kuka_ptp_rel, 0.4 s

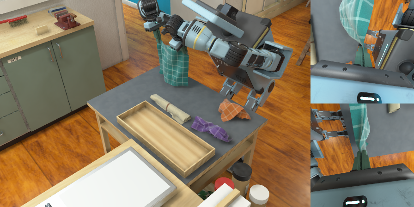R joints 148 60 -74 106 127 -112 -29, 404 -287 1096, -8 23 -97, 100 0 -8, 3. L joints 149 -1 -81 65 -41 107 -9, 406 -74 1107, -45 -12 -89, -89 1 45, 2. Torso joints 307. Base. Camera 1425 945 1890, -48 -62 -62, -76 65 -6

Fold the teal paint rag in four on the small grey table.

R: PTP_REL {A1 2.01, A2 2.78, A3 0.59, A4 3.63, A5 3.52, A6 0.84, A7 2.61}
R: GRIP(5.2)
L: PTP_REL {A1 -0.72, A2 1.15, A3 1.55, A4 3.49, A5 4.12, A6 -0.95, A7 4.33}
L: GRIP(4.1)
